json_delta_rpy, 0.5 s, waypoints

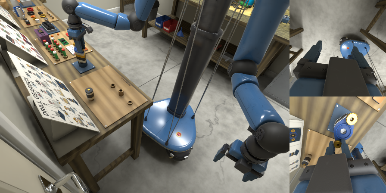R 390 -513 953, 0 0 -100, -91 -42 0, 24. L 476 404 924, 0 0 -100, 0 -100 0, 94. Base. Camera 832 242 1484, -56 -36 -75, -61 79 7

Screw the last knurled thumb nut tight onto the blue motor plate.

{"right": {"position": {"x": -0.1, "y": -0.9, "z": -0.4}, "rotation": {"roll": 0.3, "pitch": 0.1, "yaw": -68.0}, "grip": 0.12}, "left": {"position": {"x": 0.0, "y": -0.3, "z": 0.1}}, "base": {"forward": 0.0, "left": -0.1, "turn_left": 0.0}}
